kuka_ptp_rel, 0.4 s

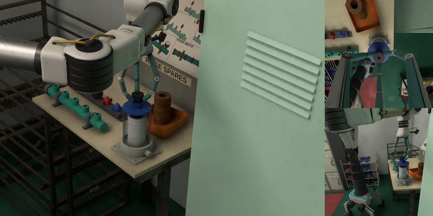R joints 89 41 -83 87 -93 95 -28, 568 -158 194, 0 0 -100, -28 -96 0, 30, tips 0 -20 199, 19 11 199, -18 13 199. Torso joints 361. Base. Camera 63 -1421 951, 36 78 -50, 92 -40 5

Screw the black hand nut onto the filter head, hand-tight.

PTP_REL {A1 0.07, A2 -0.12, A3 -0.17, A4 -0.11, A5 -0.07, A6 -0.01, A7 44.66}
GRIP(15.0)
SET_middle({middle_x -0.8, middle_y -1.2, middle_z 0.0})
